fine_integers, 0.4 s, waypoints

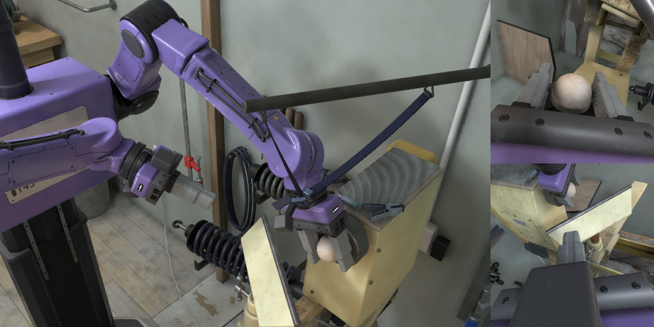R 460 131 1205, 79 46 -41, 50 -87 0, 0. L 657 243 1118, 42 6 -91, -91 0 -42, 57. Camera 947 -262 1739, -57 57 -59, 71 70 0
45975,13103,120478,-23457,-6287,-15099,0,65741,24314,111788,-19732,19474,-3776,5745

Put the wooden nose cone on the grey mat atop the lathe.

46106,13128,120419,-23465,-6285,-15086,47,64034,24302,113392,-19694,19477,-3813,5730
